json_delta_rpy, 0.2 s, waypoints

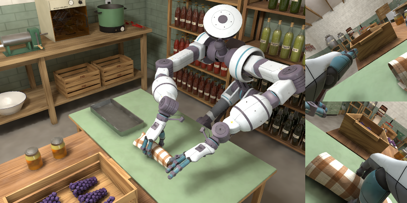R 902 330 833, 1 0 -100, 99 16 1, 57, tips 22 17 153, 30 95 155, 6 94 155. L 885 577 858, 35 3 -94, -93 -10 -35, 35, tips 73 -128 92, 38 -177 119, 7 -189 126. Base. Camera 1519 1294 1797, -46 -73 -50, -85 53 0

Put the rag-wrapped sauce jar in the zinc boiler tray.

{"right": {"position": {"x": 1.0, "y": -21.8, "z": 71.0}, "rotation": {"roll": 0.1, "pitch": -0.1, "yaw": 0.0}, "grip": 0.35, "thumb": {"thumb_x": 2.0, "thumb_y": 33.2, "thumb_z": -6.9}, "index": {"index_x": -0.5, "index_y": -19.5, "index_z": -3.9}, "middle": {"middle_x": 0.6, "middle_y": -11.1, "middle_z": -2.6}}, "left": {"position": {"x": -0.5, "y": -0.5, "z": 1.1}, "rotation": {"roll": 0.0, "pitch": 0.5, "yaw": 0.1}, "thumb": {"thumb_x": -0.7, "thumb_y": -0.1, "thumb_z": 0.0}, "index": {"index_x": -0.1, "index_y": 0.8, "index_z": 0.9}, "middle": {"middle_x": 0.0, "middle_y": -0.1, "middle_z": -0.1}}, "base": {"forward": -0.3, "left": 0.5, "turn_left": 0.0}}
